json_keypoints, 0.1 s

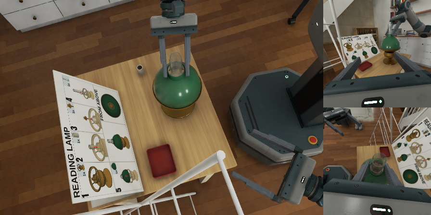R 628 36 257, 9 65 -76, 99 -14 0, 56. L 473 308 193, 76 -64 -7, -64 -77 6, 128. Camera 681 417 923, 1 -38 -93, -98 16 -8
{"right": {"points": [617.0, -41.5, 348.3, 589.9, 41.5, 257.6, 665.5, 30.8, 257.3]}, "left": {"points": [381.8, 385.3, 201.5, 426.1, 251.5, 197.6, 520.7, 364.9, 188.3]}}

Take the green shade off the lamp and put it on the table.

{"right": {"points": [616.1, -41.9, 393.0, 592.7, 40.7, 302.3, 661.3, 30.9, 302.2]}, "left": {"points": [381.7, 385.3, 201.7, 426.0, 251.5, 197.7, 520.6, 365.0, 188.7]}}
